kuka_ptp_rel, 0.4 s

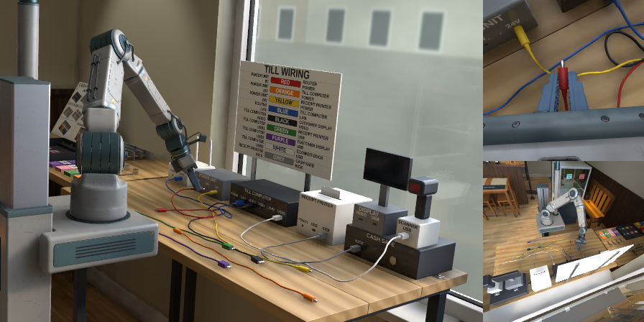R joints -65 43 -36 108 -2 20 62, 545 260 883, 44 -17 -88, -35 -94 0, 12. Torso joints 521. Base. Camera -694 -1531 1410, 61 77 -19, 79 -61 7

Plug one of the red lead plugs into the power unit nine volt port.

PTP_REL {A1 2.31, A2 5.05, A3 7.34, A4 -14.96, A5 -1.62, A6 4.56, A7 -6.89}
GRIP(0.0)
